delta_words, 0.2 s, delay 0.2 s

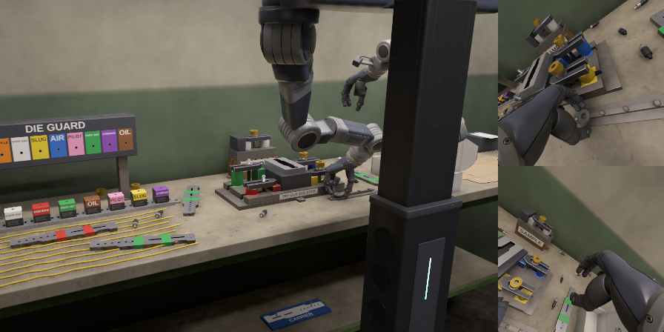R 359 219 1568, -7 99 14, -45 -15 88, 41, tips 15 19 124, 24 75 126, 6 75 125, -10 40 66, -22 39 60. L 306 496 1448, 0 100 0, 74 0 -67, 37, tips 15 -21 124, 24 -73 125, 7 -73 126, -10 -40 66, -21 -39 60. Base. Camera 518, 0 27 96, 100 -1 0

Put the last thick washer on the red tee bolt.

R right 0 open 1t500500500i500501500m500500500r500500500l500500500 L down 3 tipaway 0 close 6t500496500i500505500m500506499l500500499 B500500500
